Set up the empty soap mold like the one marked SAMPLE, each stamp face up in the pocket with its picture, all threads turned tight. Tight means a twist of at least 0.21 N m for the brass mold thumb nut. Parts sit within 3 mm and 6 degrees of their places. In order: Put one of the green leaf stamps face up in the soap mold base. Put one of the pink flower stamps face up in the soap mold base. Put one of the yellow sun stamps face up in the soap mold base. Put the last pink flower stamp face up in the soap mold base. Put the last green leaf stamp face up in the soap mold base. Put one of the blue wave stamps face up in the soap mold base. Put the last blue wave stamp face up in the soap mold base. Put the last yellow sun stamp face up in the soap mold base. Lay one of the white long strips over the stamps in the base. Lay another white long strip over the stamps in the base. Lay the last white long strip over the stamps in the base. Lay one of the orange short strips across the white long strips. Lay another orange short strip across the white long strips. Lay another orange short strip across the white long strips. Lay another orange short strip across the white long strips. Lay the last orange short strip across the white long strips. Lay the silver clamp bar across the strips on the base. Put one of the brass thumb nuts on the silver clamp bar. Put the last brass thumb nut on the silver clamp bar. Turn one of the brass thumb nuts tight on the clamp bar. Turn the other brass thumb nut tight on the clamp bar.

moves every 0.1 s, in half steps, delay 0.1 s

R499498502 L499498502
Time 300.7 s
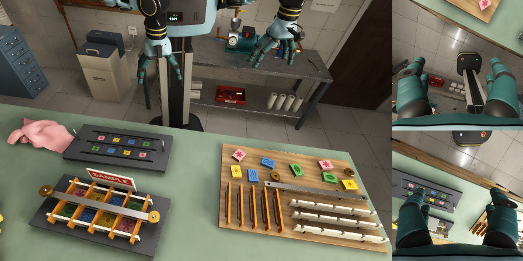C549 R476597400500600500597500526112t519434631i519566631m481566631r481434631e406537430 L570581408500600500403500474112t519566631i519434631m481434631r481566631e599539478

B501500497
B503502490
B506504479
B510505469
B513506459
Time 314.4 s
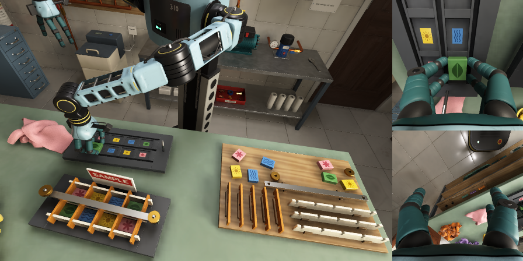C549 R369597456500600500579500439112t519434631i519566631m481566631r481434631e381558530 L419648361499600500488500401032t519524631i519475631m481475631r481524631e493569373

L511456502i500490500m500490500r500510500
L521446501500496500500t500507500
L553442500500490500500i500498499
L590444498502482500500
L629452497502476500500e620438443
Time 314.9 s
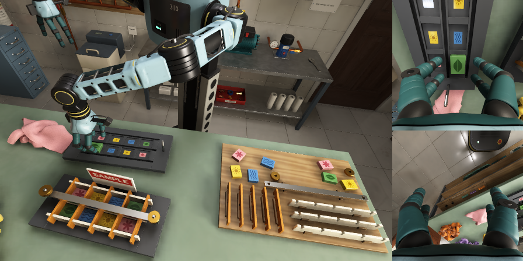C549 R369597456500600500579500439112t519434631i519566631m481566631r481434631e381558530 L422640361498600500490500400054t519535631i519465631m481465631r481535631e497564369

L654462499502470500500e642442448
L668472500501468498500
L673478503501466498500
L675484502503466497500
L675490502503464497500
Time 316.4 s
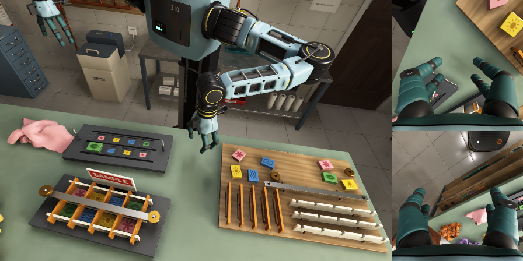C549 R369597456500600500579500439112t519434631i519566631m481566631r481434631e381558530 L518633359498600499554501416054t519535631i519465631m481465631r481535631e590569385

L659538502501468496500
L642544502501472496500
L609548501501478496500
L577548503501484496500
L546536502
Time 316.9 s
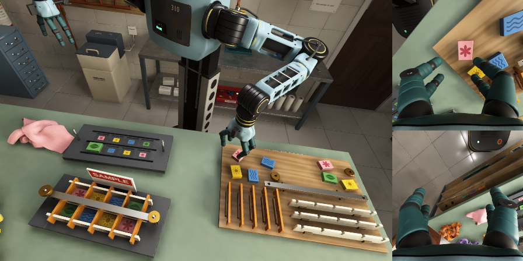C549 R370597456500600500579500439112t519434631i519566631m481566631r481434631e381558530 L547640358498600500570501428054t519535631i519465631m481465631r481535631e601577412

hold
L511508502
hold
hold
L500500502
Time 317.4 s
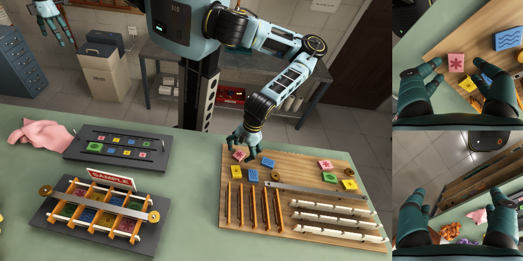C549 R369597456500600500579500439112t519434631i519566631m481566631r481434631e381558530 L553645359500600500573500431054t519535631i519465631m481465631r481535631e602576415

L499508504t500495500i500505500m500505499r500495500
L497524507498502500500e499506502
L497534507t500495500m500505500r500495500
L499536506t500495500i500505500m500505500r500495500
L501526504t500495500m500504500r500495500
Lt500495500i500504500m500505500r500495500
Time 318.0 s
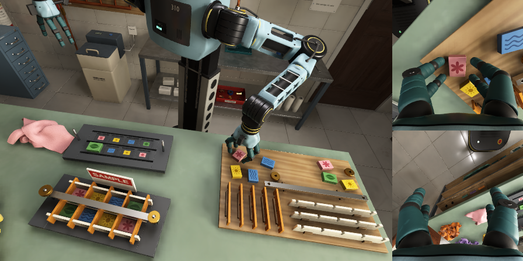C549 R369597456500600500579500439112t519434631i519566631m481566631r481434631e381558530 L552649359500600500572500431043t519529631i519470631m481470631r481530631e602577415

Lt500495500i500504500m500505500r500495500
Lt500495500i500504500m500505500r500495500
Lt500496500i500504500m500505500r500495500
Lt500501500i500501500m500505500r500495500
L499488502t500498499i500504499m500504499r500496499
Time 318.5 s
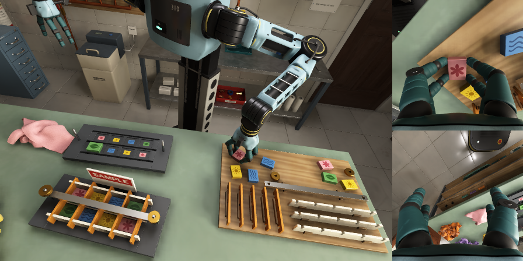C549 R369597456500600500579500439112t519434631i519566631m481566631r481434631e381558530 L552651359500600500572500431031t519522631i519475631m481476631r481523631e602577415

L497466503t500493498i500510497m500510497r500490497
L478440503500504500500t500489497i500516496m500515495r500484495e499500496
L448422506500510500500t500489497i500516496m500516495r500484495e496500476
L410416511500518500500e485496438
L374422515500526500500i500515495e474482397
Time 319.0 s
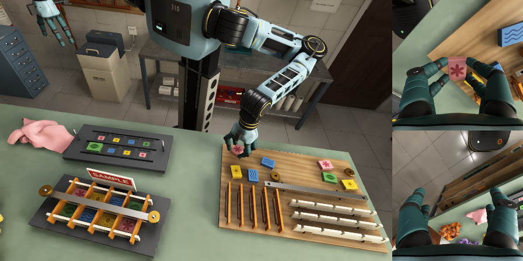C549 R370597456500600500579500439112t519434631i519566631m481566631r481434631e381557530 L547642360500600499570500429029t519521631i519476631m481477631r481522631e602577414

L350434517500532500500r500484494e456468363
L334446518500534500500
L328456520500536500500
L325464522502536501500
L323472523502536501500
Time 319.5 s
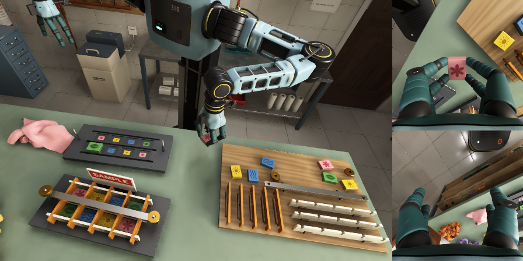C549 R369597456500600500579500439112t519434631i519566631m481566631r481434631e381558530 L517630363501600499554499416029t519521631i519476631m481477631r481522631e592570388

L321478523500536502500e332414371
L319484524501536504500e320424396
L319488524501538504500e313436422
L319494524501538504500
L319500524501538504500
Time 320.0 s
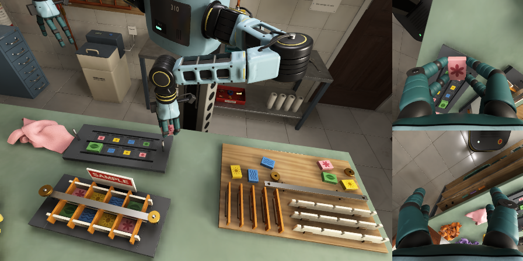C549 R369597456500600500579500439112t519434631i519566631m481566631r481434631e381558530 L482626366501600500531500405029t519521631i519476631m481477631r481522631e560554363

L319506524501536504500
L319512524501536504500
L319520524499536504500
L321530523499536504500
L335544522499534504500
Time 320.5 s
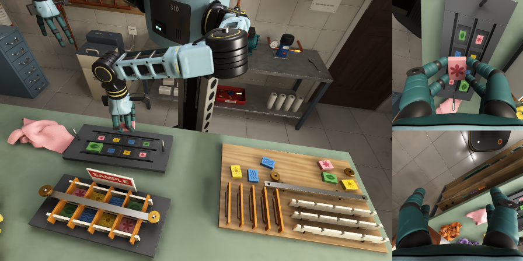C549 R369597456500600500579500439112t519434631i519566631m481566631r481434631e381558530 L447628370502600501507500400029t519521631i519476631m481477631r481522631e523553360

L355558520499530504500
L389568516499524504500
L429570511499516504500
L462558505
L484536502
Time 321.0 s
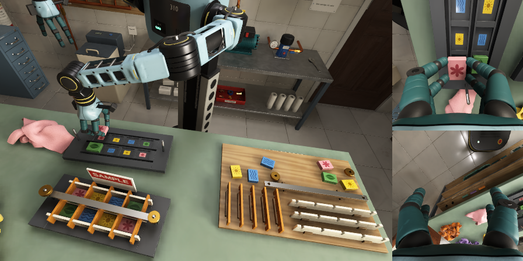C549 R369597456500600500579500439112t519434631i519566631m481566631r481434631e381558530 L422640374502600501489501401029t519521631i519476631m481477631r481522631e496563370

L496518501
hold
hold
L502500500499500502500
hold
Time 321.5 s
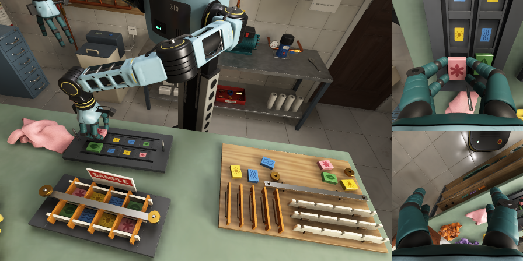C549 R369597456500600500579500439112t519434631i519566631m481566631r481434631e381558530 L421644374500600501489501401029t519521631i519476631m481477631r481522631e494566371

hold
L508500498509502496500
L509500496516502490500
L509506496516502490500
L505508497
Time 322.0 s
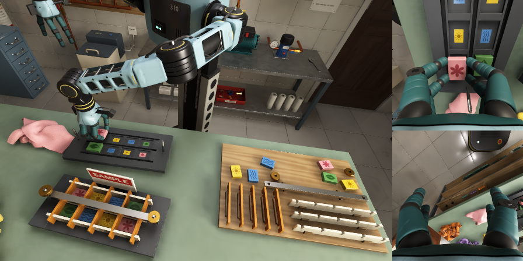C549 R369597456500600500579500439112t519434631i519566631m481566631r481434631e381558530 L421644373503600505488505401029t519521631i519476631m481477631r481522631e494567372

L504514499503500497500
L504516501
L502512500
L500506498
L499502496
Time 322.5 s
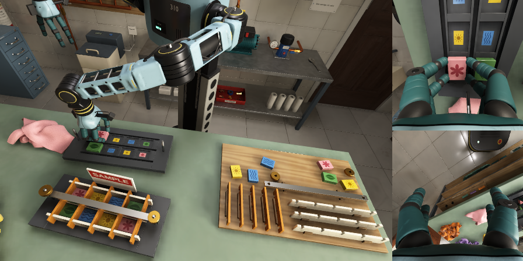C549 R369597456500600500579500439112t519434631i519566631m481566631r481434631e381558530 L421647373505600508488508401029t519521631i519476631m481477631r481522631e492569373

L499500496
L502502500493500506500
L505502503490500511500
L507504504488500511500
L507504504490500511500
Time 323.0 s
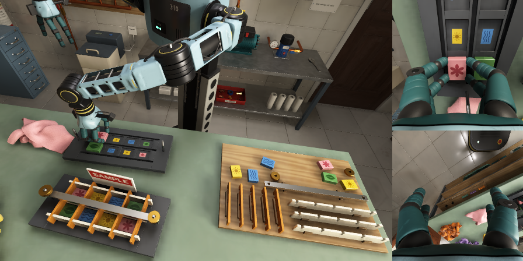C549 R369597456500600500579500439112t519434631i519566631m481566631r481434631e381558530 L421647373502600504488505401029t519521631i519476631m481477631r481522631e493569373

hold
hold
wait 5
L506498501t500491497i500516495m500517494r500485495
hold
hold
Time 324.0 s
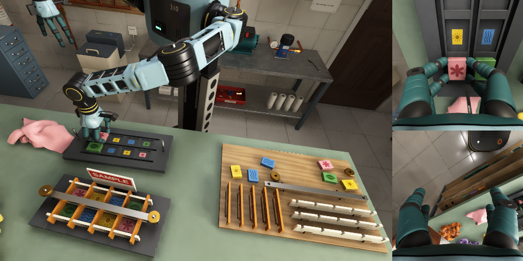C549 R369597456500600500579500439112t519434631i519566631m481566631r481434631e381558530 L421648373498600501488501401029t519521631i519476631m481477631r481522631e495568371

R504498501
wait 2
L506496501t500495499i500508498m500508498r500493498
L507496503t500499500i500499500m500499500r500499500
L505494505t500502500i500498500m500498500r500502500
L505492505t500504500i500496500m500496500r500504500
L505484505t500511500i500490500m500490500r500511500
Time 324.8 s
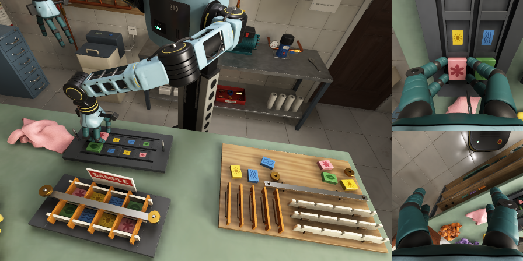C549 R369597456500600500579500439112t519434631i519566631m481566631r481434631e381558530 L422648373498600501488501401033t518523631i519474631m481475631r481524631e495568370

L505472503t500513500i500491500m500490500r500512500
L508456500500502500500t500509500m500493500r500509500e507472494
Re500498498 L519446495500506500500r500504500e518462488
L550442486500516500500
L585442478500526500500
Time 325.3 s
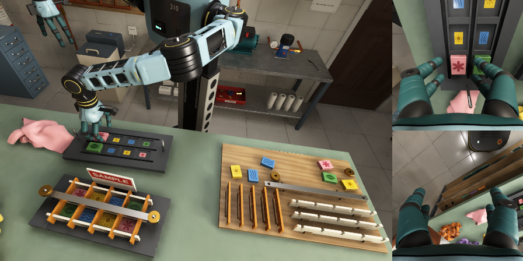C549 R369597456500600500579500439112t519434631i519566631m481566631r481434631e381557530 L423641373498600501486500401053t518535631i519466631m481466631r481535631e497564369

L620446470500536498500
L646454464500544498500
L659462461501550498500t500499500
L666470461501552498500
L667476461501552498500
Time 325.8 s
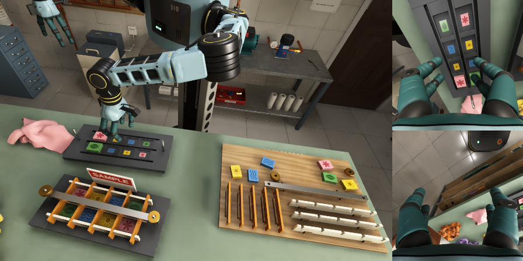C549 R369597456500600500579500439112t519434631i519566631m481566631r481434631e381558530 L447631367498600500460499408054t518535631i519465631m481465631r481535631e519555360

L669482460501552498500
L669486460501554498500
L671492460501554496500
L669496460499554496500e661522549
L669500460499554496500e655526565
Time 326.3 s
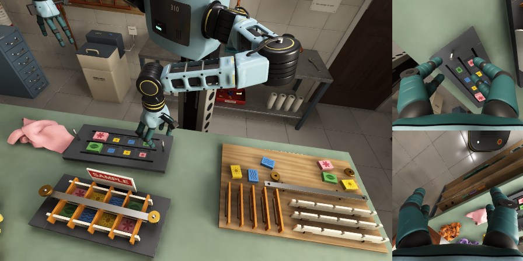C549 R369597456500600500579500439112t519434631i519566631m481566631r481434631e381558530 L480628358498600501431499428053t518535631i519465631m481465631r481535631e553556360

L667502461500554498500
L668508463501554498500
L667512461500554498500
L669520460499552496500
L667528461499552496500
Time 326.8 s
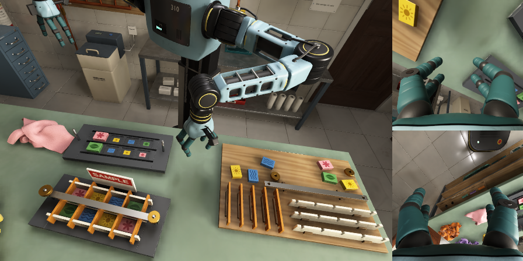C549 R370597456500600500579500439112t519434631i519566631m481566631r481434631e381558530 L513629350498600500409499458053t518535631i519465631m481465631r481535631e582564376

L664536462499550496500
L650548467500546498500e551532587
L631558471500540498500e534526566
L596562480500530498500
L563560487497520497500
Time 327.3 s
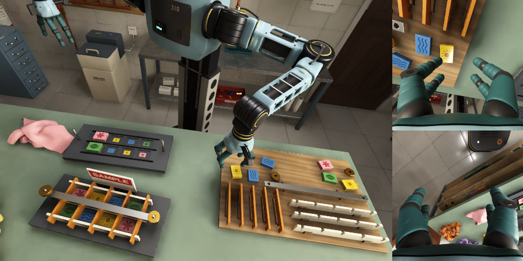C549 R370597456500600500579500439112t519434631i519566631m481566631r481434631e381558530 L542637342499600501401499488053t518535631i519465631m481465631r481535631e596572395

L536544494
hold
hold
L503502503500500500500
hold
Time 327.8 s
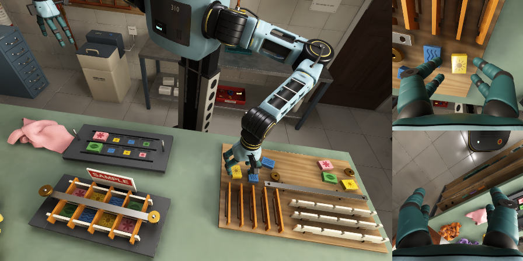C549 R370597456500600500579500439112t519434631i519566631m481566631r481434631e381558530 L548644341500600500400500494053t518535631i519465631m481465631r481535631e597572397

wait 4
L499498502
hold
hold
L498500500
hold
